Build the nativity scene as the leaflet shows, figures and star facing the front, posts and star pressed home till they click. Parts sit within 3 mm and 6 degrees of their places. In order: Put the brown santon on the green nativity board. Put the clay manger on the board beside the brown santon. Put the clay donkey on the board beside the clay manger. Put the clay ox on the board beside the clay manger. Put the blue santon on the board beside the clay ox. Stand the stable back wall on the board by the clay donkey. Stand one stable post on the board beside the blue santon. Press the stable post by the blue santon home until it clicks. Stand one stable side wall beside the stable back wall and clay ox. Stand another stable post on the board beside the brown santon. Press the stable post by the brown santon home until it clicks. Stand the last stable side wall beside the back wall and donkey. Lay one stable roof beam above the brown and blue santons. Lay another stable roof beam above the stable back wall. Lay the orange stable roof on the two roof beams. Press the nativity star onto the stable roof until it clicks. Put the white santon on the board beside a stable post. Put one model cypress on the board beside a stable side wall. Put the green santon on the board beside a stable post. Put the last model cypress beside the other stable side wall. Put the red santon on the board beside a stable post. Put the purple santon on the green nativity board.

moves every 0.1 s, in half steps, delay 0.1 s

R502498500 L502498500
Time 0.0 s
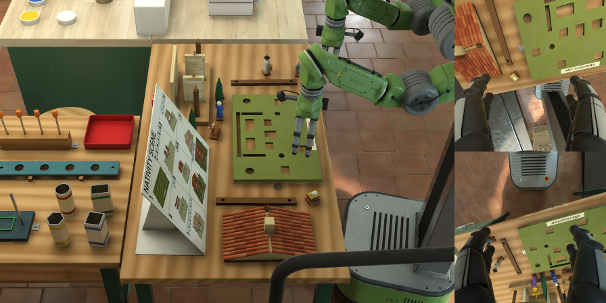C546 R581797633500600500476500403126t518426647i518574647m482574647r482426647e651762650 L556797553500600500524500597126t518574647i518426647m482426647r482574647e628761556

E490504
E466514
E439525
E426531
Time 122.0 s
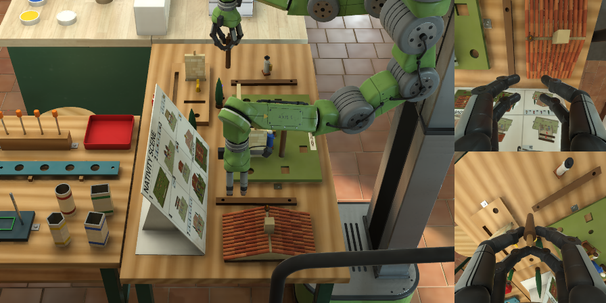C546 R501802664498600501586502449011t518486646i518514646m482505642r482495642e577749646 L507810516501600499500499400034t518525646i518475646m482475646r482525646e580758535

R556500407500552498500
R532500395498552498500
R514502390498550498500
R520508396498550498500
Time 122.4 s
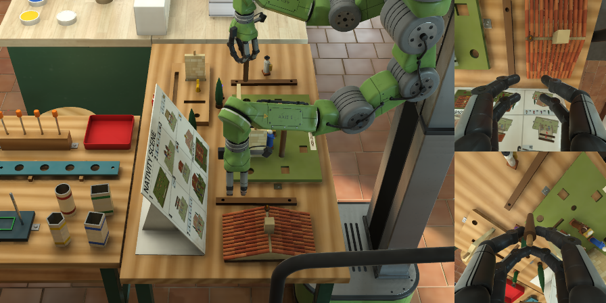C546 R513802645499600501561502421011t518486646i518514646m482505642r482495642e589753641 L507810516501600499500499400034t518525646i518475646m482475646r482525646e580758535

R542516409498550498500
R569526441498550500500
R589532472498548500500e580520509
R590532490498540500500
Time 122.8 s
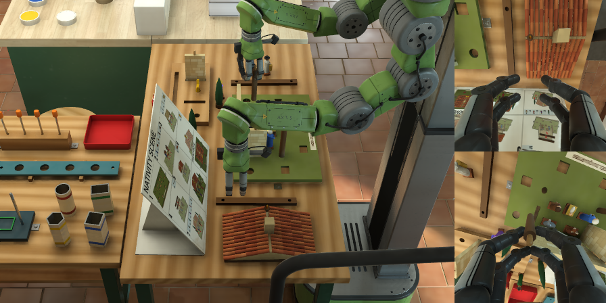C546 R520805627500600502529502404011t518486646i518514646m482505642r482495642e596758638 L506810516501600499500499400034t518525646i518475646m482475646r482525646e580758535

R576526495500534500500
R556522497500524498500
R536516497500516498500
R518508498t500520490i500470484m500481489r500519489
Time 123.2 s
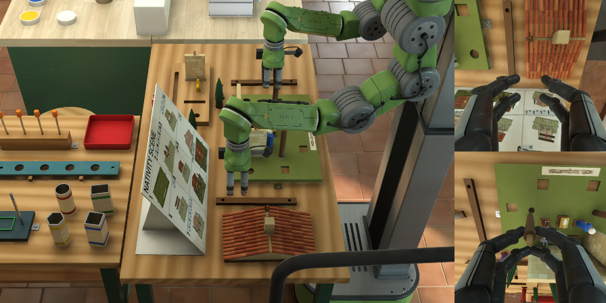C546 R536811625499600502504502400011t518486646i518514646m482505642r482495642e610761641 L507809516501600499500499400034t518525646i518475646m482475646r482525646e580758535

R508502500t500514494i500479491m500489495r500511495
Rt500510496i500485494m500495498r500505498
hold
hold
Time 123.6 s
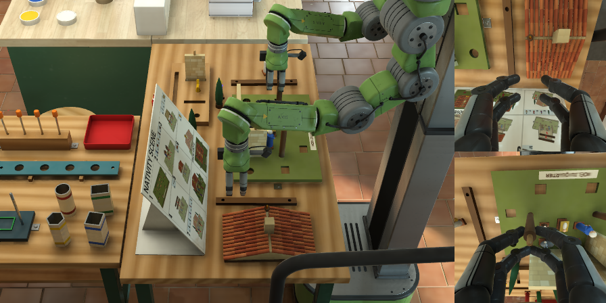C546 R538812625500600502501502400012t518486646i518514646m482506643r482495643e613761642 L506810516501600499500499400034t518525646i518475646m482475646r482525646e580758535

hold
R500500500
hold
hold
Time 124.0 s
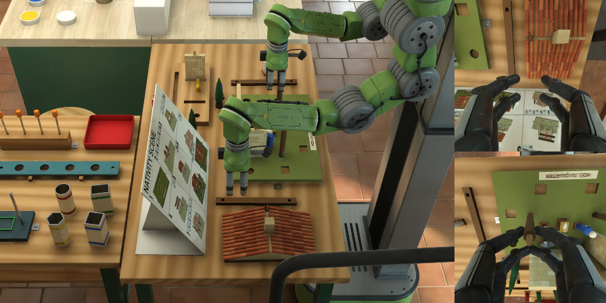C546 R538812625500600502501502400012t518486646i518514646m482506643r482494643e612761642 L507810516501600499500499400034t518525646i518475646m482475646r482525646e580758535

R502500502
hold
hold
R502506500498502500500
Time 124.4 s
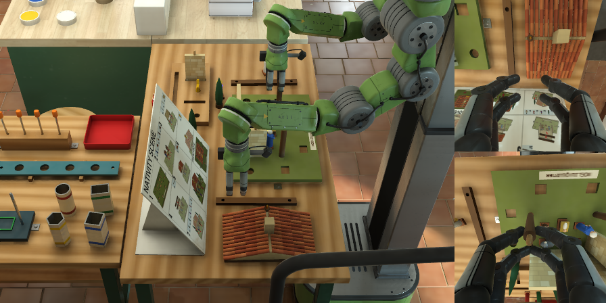C546 R538812625500600502501502400012t518486646i518514646m482506643r482494643e612761641 L506810516501600499500499400034t518525646i518475646m482475646r482525646e580758535

R500512500
R500512500
R502510502
R502512502
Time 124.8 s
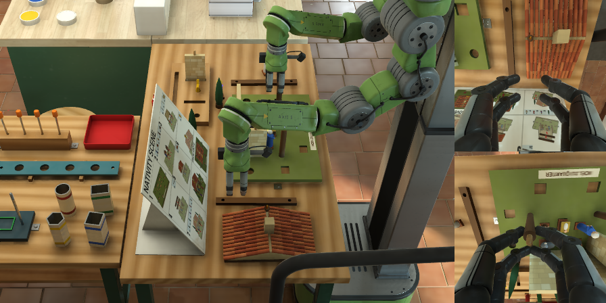C546 R538814625500600501501501400012t518486646i518514646m482506643r482494643e612762641 L506810516501600499500499400034t518525646i518475646m482475646r482525646e580758535

R502512500
R502512500
R502512500
R502510500
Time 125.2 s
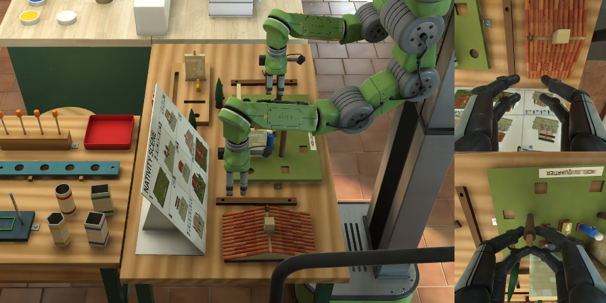C546 R538817625500600501501501400012t518486646i518514646m482506643r482494643e613763641 L506810516501600499500499400034t518525646i518475646m482475646r482525646e580758535

R502506500
hold
Rt500512495i500483493m500492496r500508496
Rt500514493i500479490m500489494r500511494
Rt500517492i500476488m500485492r500514492
Rt500514494i500480491m500488494r500512494
Rt500505499i500493498m500496499r500504499
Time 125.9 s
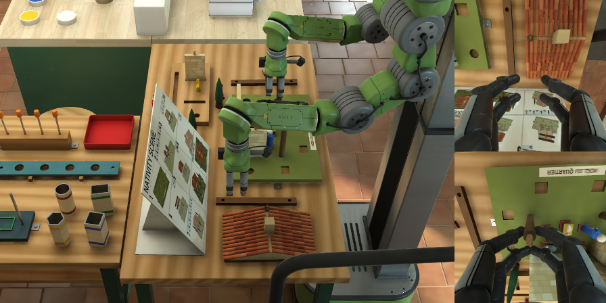C546 R538819625500600501500501400012t518486646i518514646m482506643r482495643e613764641 L506810516501600499500499400034t518525646i518475646m482475646r482525646e580758535

Rt500499500i500501500m500501500r500499500
R502498502t500499500i500502500m500502500r500498500
Rt500498500i500502500m500502500r500498500
R502492500t500498500i500502500m500502500r500498500
R502484500498500502500t500494500i500505500m500507501r500492501
R502472500t500495500m500510502r500490502
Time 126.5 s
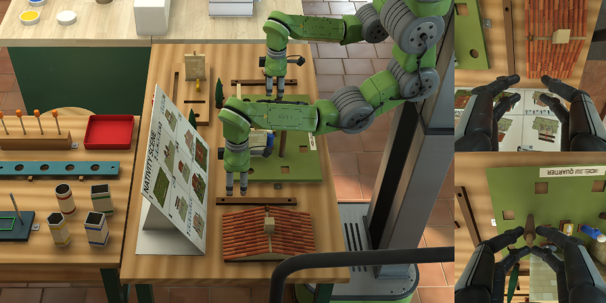C546 R538818625500600501500501400018t518483647i518517646m482508643r482492643e613764641 L506810516501600499500499400034t518525646i518475646m482475646r482525646e580758535

R504464500t500497500m500510502r500490502
R504468500m500507502r500493502
R502478500m500505502r500495502
R502488502r500497501
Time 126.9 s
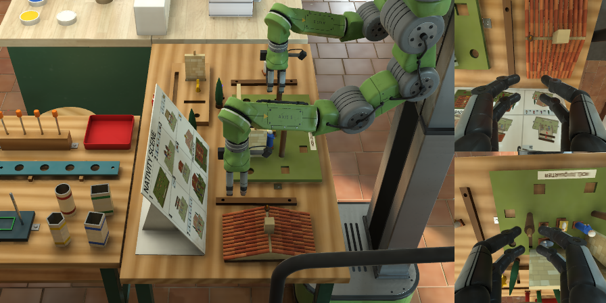C546 R538812625499600500500500400027t518478647i518521646m482518645r482482645e613762642 L507810516501600499500499400034t518525646i518475646m482475646r482525646e580758535

hold
hold
Rt500503500i500498500m500497500r500503500
Rt500505500i500496500m500495500r500505500
R502500500t500505500m500495500
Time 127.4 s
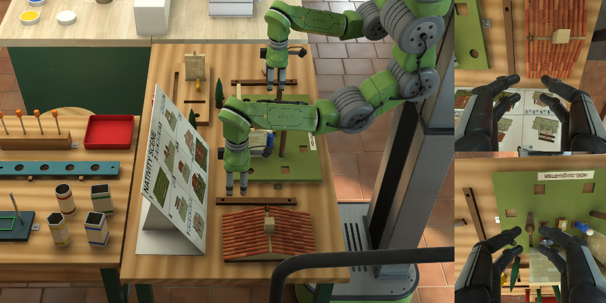C546 R538810625500600500501500400026t518479647i518521646m482521647r482479646e613761641 L506810516501600499500499400034t518525646i518475646m482475646r482525646e580758535

Rt500505500i500496500m500495500r500505500
Rt500505500i500496500m500495500r500505500
Rt500505500i500496500m500495500r500505500
Rt500505500i500496500m500495500r500505500
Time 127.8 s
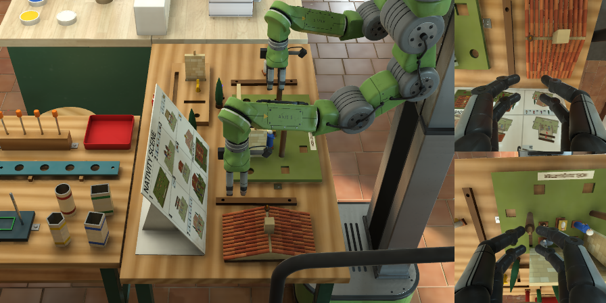C546 R538810625500600500501500400015t518486647i518516646m482515647r482485647e613761641 L506810516501600499500499400034t518525646i518475646m482475646r482525646e580758535

Rt500505500i500496500m500495500r500505500
Rt500505500i500496500m500494500r500505500
Rt500505500i500496500m500494500r500505500
Rt500499500i500501500m500495500r500505500
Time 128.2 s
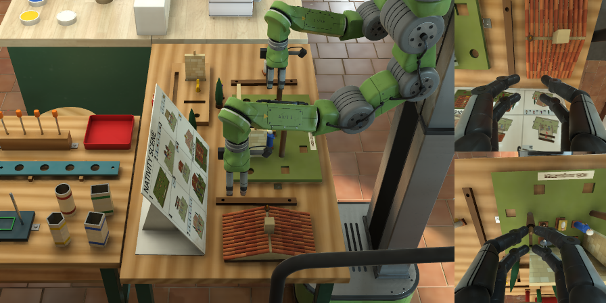C546 R538810625500600500501500400006t518491647i518513647m482509647r482491647e613761641 L506810516501600499500499400034t518525646i518475646m482475646r482525646e580758535

Rt500509495i500487494m500488493r500512494
Rt500518490i500474486m500476485r500524486
Rt500524485i500466479m500468477r500532477
Rt500523487m500469479r500531479
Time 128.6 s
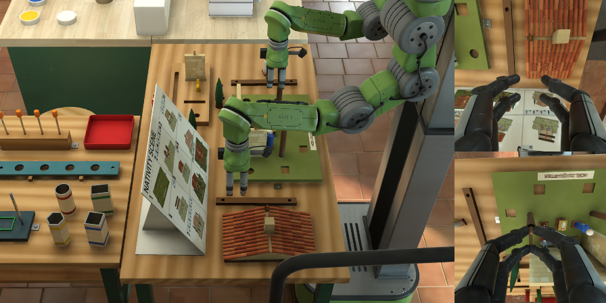C546 R539810625500600500501500400002t518493646i518512646m482505646r482495646e613761641 L506810516501600499500499400034t518525646i518475646m482475646r482525646e580758535

R500500500
hold
R502502500
hold
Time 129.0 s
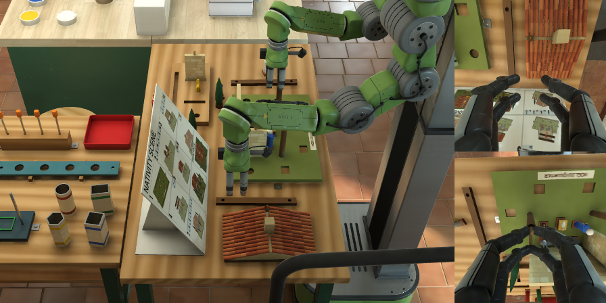C546 R538811625500600500501500400001t518494646i518511646m482505645r482495645e613761641 L506810516501600499500499400034t518525646i518475646m482475646r482525646e580758535

hold
R502502502
R502504502
R502508500
R502510500
R504514502
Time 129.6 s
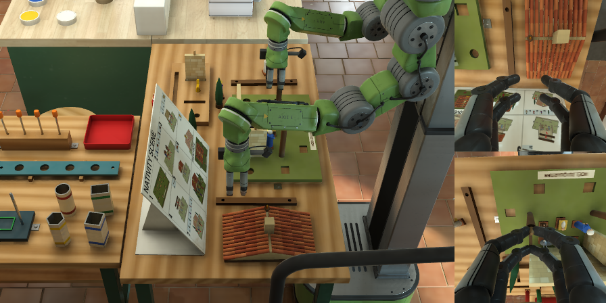C546 R538811625500600500501500400001t518494646i518511645m482505645r482495645e613761641 L507810516501600499500499400034t518525646i518475646m482475646r482525646e580758535

R504516502
R504516502
R504516502
hold
R504510502
R504504502
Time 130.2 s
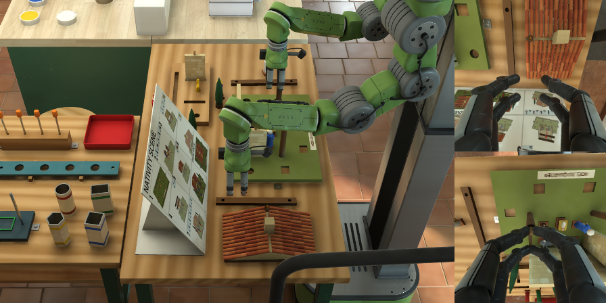C546 R538811625500600500501500400001t518494646i518511645m482505645r482495645e612762641 L507810516501600499500499400034t518525646i518475646m482475646r482525646e580758535

R504500502
R504496500
hold
hold
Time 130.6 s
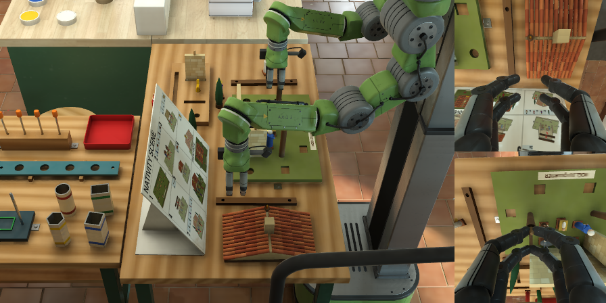C546 R538811625500600500501500400001t518494646i518511645m482505645r482495645e613761641 L506810516501600499500499400034t518525646i518475646m482475646r482525646e580758535

hold
R502496500t500518491i500475487m500476486r500524486
Rt500506497i500491496m500491496r500509496
R502496500t500499500i500501500m500501500r500499500
Rt500499500m500501500r500499500
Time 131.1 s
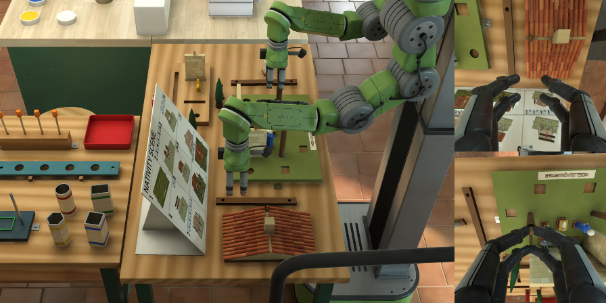C546 R538811625500600500501500400002t518493646i518511645m482505646r482495646e613761641 L506810516501600499500499400034t518525646i518475646m482475646r482525646e580758535

Rt500499500i500502500m500501500r500499500
R502498500t500499499m500502499r500498499
R502498500t500495499i500506500m500507500r500493500
R502494500t500497499i500503500m500504500r500496500
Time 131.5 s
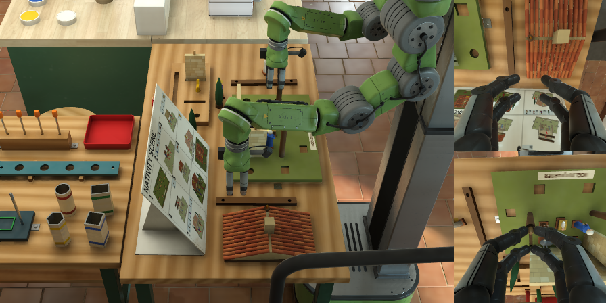C546 R538810625500600500501500400008t518490646i518513646m482508646r482492646e613761641 L506810516501600499500499400034t518525646i518475646m482475646r482525646e580758535

R496476502t500492500i500508501m500509501r500491501
R486456502t500491501i500509501m500510501r500490501
R460448503i500507501
R432452509i500503500m500506500
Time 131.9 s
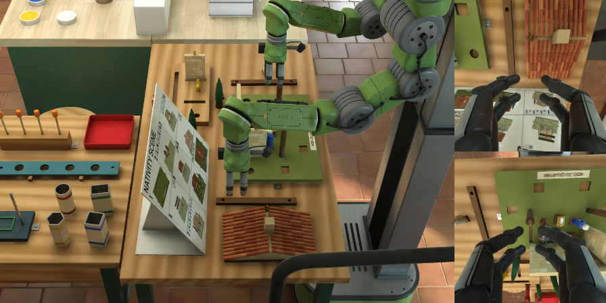C546 R536804625500600500501500400025t518480646i518522646m482518647r482482647e611759641 L507810516501600499500499400034t518525646i518475646m482475646r482525646e580758535

R410470514i500499500
R405488526r500499500
R423496551
R445498577
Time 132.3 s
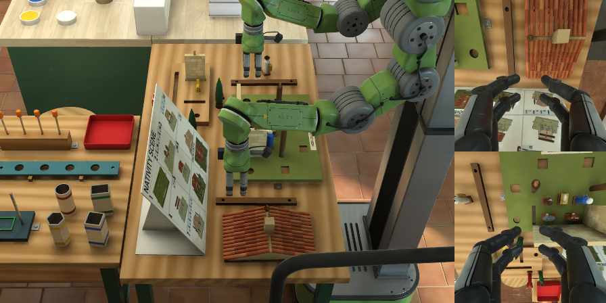C546 R517799630500600500501500400028t518478647i518522647m482522647r482479647e593756638 L506810515501600499500499400034t518525646i518475646m482475646r482525646e580758535

R456500591
R456504593
R441508581e438488521
R425510567e428482523
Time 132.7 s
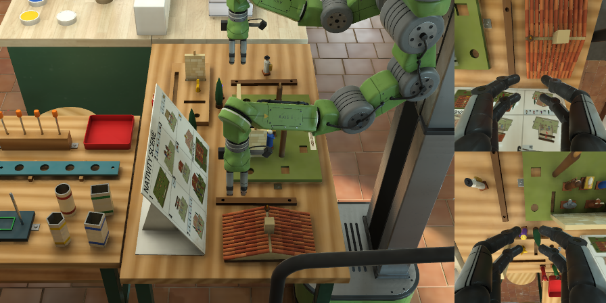C546 R507800648500600499501499400028t518478647i518522646m482522647r482478647e583754641 L507810516500600499500499400034t518525646i518475646m482475646r482525646e580758535

R413510558e416484522 Le498498500
R411510552
R413508546
R421508543
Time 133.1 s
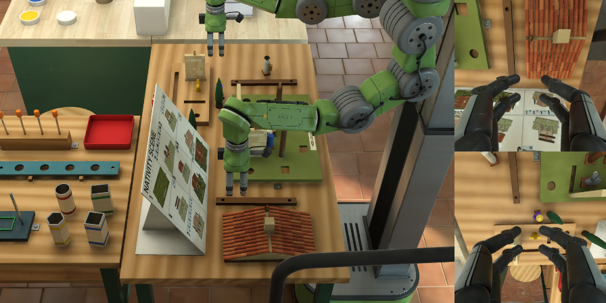C546 R488802660501600499501499400028t518478647i518522646m482522647r482478647e566750647 L506810516501600499500499400034t518525646i518475646m482475646r482525646e580758535

R435506537
R447506529
R460504521
R472502515
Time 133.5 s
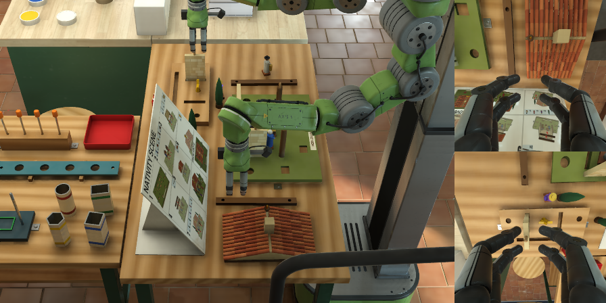C546 R475804668501600499501499400028t518478647i518522646m482522647r482478647e551745651 L506810516501600499500499400034t518525646i518475646m482475646r482525646e581758535

R486502506
hold
hold
hold
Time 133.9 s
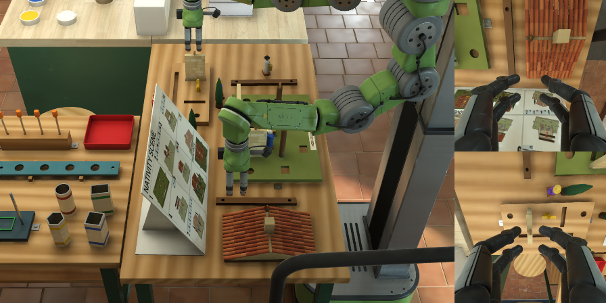C546 R472804669500600500501500400028t518478647i518522646m482522647r482478647e547743653 L506810516501600499500499400034t518525646i518475646m482475646r482525646e581758535

R502498500
R502502500
R502520502500498500500
R502538502
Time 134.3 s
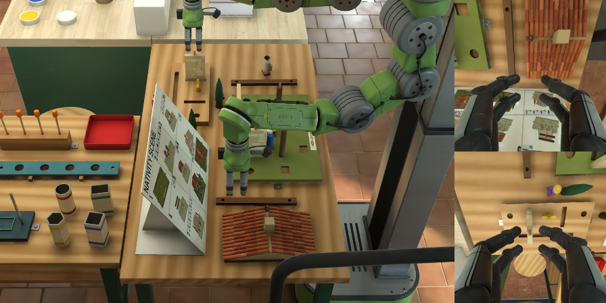C546 R472805669500600500501500400028t518478647i518522646m482522647r482478647e548744653 L506810516501600499500499400034t518525646i518475646m482475646r482525646e581758535

R502550500
R502556500
R502550500
R502536500t500503500i500497500m500497500r500503500
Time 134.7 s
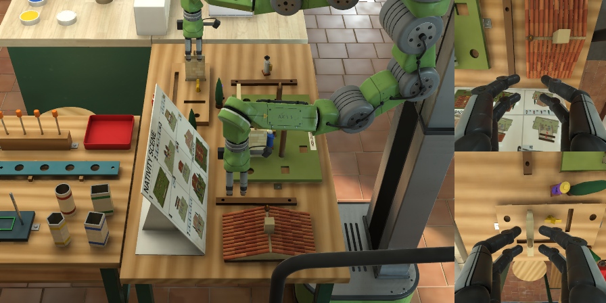C546 R471816670500600500502500400028t518478647i518522646m482522647r482478647e547747653 L506810516501600499500499400034t518525646i518475646m482475646r482525646e580758535

R504522500t500509500i500492500m500492500r500509500
R504510500t500504500i500497500m500497500r500503500
R502502500t500507498i500490497m500490497r500511497
Rt500503500i500498500m500498500r500503500
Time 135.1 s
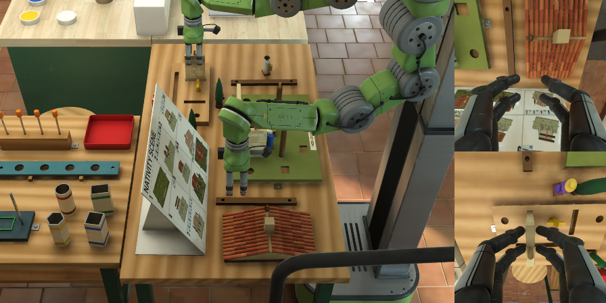C546 R472820670500600500501500400017t518484647i518517647m482517647r482484647e547748653 L506810516501600499500499400034t518525646i518475646m482475646r482525646e581758535

Rt500505500i500496500m500496500r500505500
Ri500498501m500503501r500498501
R504500498t501500500i500496500
Rt500508496i500489495m500488495r500512495
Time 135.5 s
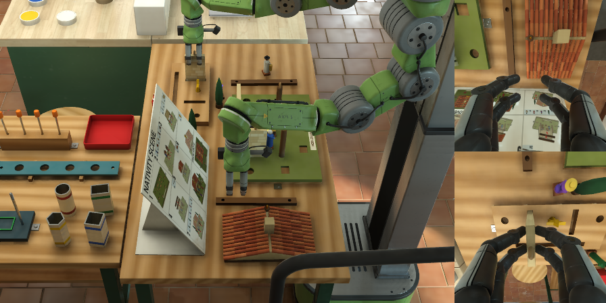C546 R471820670500600500501500400010t518488647i518514647m482515646r482487647e547748653 L506810516501600499500499400034t518525646i518475646m482475646r482525646e581758535

R504494500t500516492i500478489m500476489r500525488
R502472500t500522488i500471483m500469484r500531483
R502444500m500472485r500529484
R502416500r500528484
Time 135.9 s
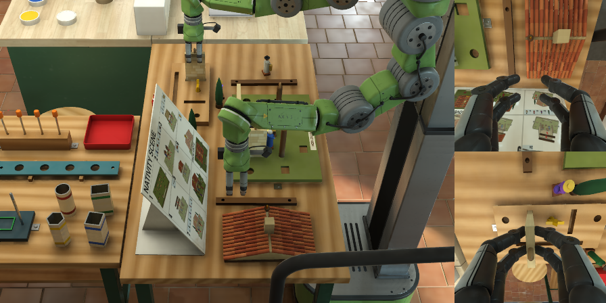C546 R471817670500600500501500400006t519490646i518511645m482512645r482490645e547748653 L506810516501600499500499400034t518525646i518475646m482475646r482525646e580758535

R504398498
R512396490e500456496 Le496502500
R524406478500500498500
R547432457
